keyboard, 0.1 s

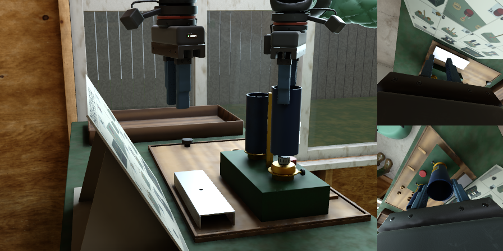R 188 149 829, 0 100 0, -38 0 -92, 55. L -19 137 721, 0 100 0, -44 0 90, 29. Camera 388, 0 24 97, 100 1 0

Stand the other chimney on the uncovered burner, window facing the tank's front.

R> f2 q1 x5
